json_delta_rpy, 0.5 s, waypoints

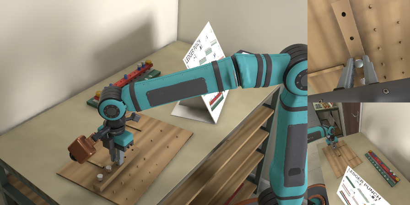R 519 380 57, 0 0 -100, -100 -7 0, 18. Base. Camera -143 1001 878, 53 -65 -55, -78 -63 0

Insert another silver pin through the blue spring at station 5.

{"arm": {"position": {"x": 0.3, "y": 0.0, "z": 11.5}, "rotation": {"roll": 0.1, "pitch": -0.1, "yaw": 0.0}, "grip": 0.00}, "base": {"forward": 0.0, "left": -0.1, "turn_left": 0.0}}
